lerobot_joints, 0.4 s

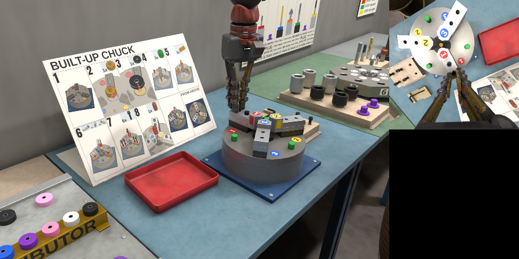R joints -25 16 33 89 1 42 36, 545 246 150, -1 1 -100, 20 98 1, 12. Torso joints 205. Camera -93 780 507, 75 -47 -47, -53 -85 1
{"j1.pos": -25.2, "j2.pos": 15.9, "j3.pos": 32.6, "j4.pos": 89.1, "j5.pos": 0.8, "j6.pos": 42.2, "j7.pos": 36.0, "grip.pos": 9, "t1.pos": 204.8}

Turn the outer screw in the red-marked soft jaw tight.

{"j1.pos": -24.9, "j2.pos": 15.4, "j3.pos": 32.8, "j4.pos": 89.7, "j5.pos": 0.5, "j6.pos": 41.9, "j7.pos": 94.2, "grip.pos": 7, "t1.pos": 204.8}
